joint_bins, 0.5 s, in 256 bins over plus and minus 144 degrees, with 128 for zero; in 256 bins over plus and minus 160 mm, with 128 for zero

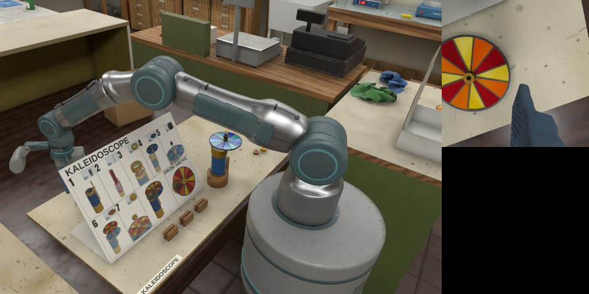R joints -27 70 54 2 53 55, 690 338 81, 3 4 -100, 50 86 5, 78. Torso joints 265. Camera -224 640 849, 54 -62 -57, -73 -68 5

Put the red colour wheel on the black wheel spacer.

129 133 124 128 128 127 220 128
